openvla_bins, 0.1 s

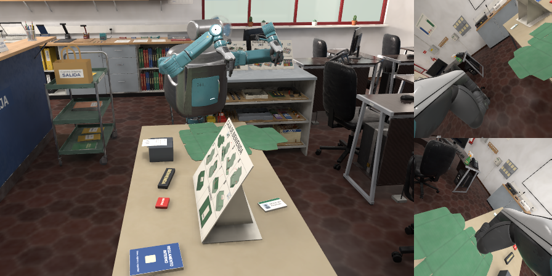R 113 -331 1754, 0 92 39, 50 34 -80, 0, tips 32 56 85, 17 55 127, 6 44 81. L 416 -447 2061, 0 92 39, -50 -34 80, 0, tips 22 -44 81, 17 -47 124, 6 -44 75. Base. Camera 715, 0 -92 -39

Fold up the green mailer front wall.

128 128 128 128 128 128 0 128 128 127 128 126 127 128 128 128 128 128 128 128 128 128 0 128 128 128 128 128 128 128 128 128 128 128 128
